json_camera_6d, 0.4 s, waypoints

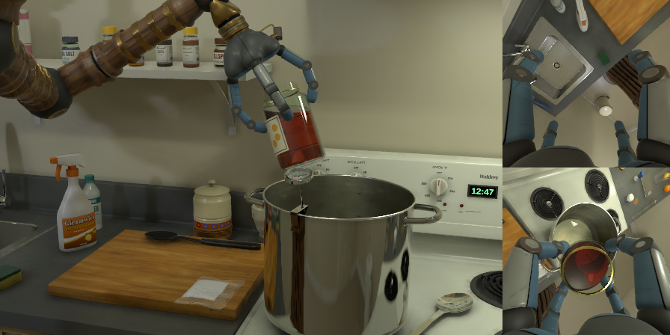R 68 -116 1287, 53 84 11, 0 13 -99, 92, tips 0 -56 179, 60 1 178, 0 56 179, -54 0 178. L -674 -276 1503, 0 97 25, 96 7 -29, 195, tips 0 110 179, 110 0 179, 0 -110 179, -110 0 179. Camera 651, -1 -97 -25
{"right": {"position": [0.068, -0.116, 1.287], "rotation": [0.847, -0.527, -0.074, -0.005, 0.132, -0.991], "gripper": 0.092, "thumb": [0.000, -0.056, 0.179], "index": [0.060, 0.001, 0.178], "middle": [0.000, 0.056, 0.179], "ring": [-0.054, 0.000, 0.178]}, "left": {"position": [-0.674, -0.276, 1.503], "rotation": [0.293, -0.241, 0.925, 0.956, 0.069, -0.285], "gripper": 0.195, "thumb": [0.000, 0.110, 0.179], "index": [0.110, 0.000, 0.179], "middle": [0.000, -0.110, 0.179], "ring": [-0.110, 0.000, 0.179]}}

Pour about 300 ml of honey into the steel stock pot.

{"right": {"position": [0.150, -0.096, 1.231], "rotation": [0.783, -0.610, -0.120, -0.157, -0.008, -0.988], "gripper": 0.076, "thumb": [0.000, -0.032, 0.171], "index": [0.026, -0.004, 0.167], "middle": [0.002, 0.022, 0.166], "ring": [-0.021, 0.002, 0.166]}, "left": {"position": [-0.674, -0.276, 1.503], "rotation": [0.293, -0.241, 0.925, 0.956, 0.069, -0.285], "gripper": 0.195, "thumb": [0.000, 0.110, 0.179], "index": [0.110, 0.000, 0.179], "middle": [0.000, -0.110, 0.179], "ring": [-0.110, 0.000, 0.179]}}
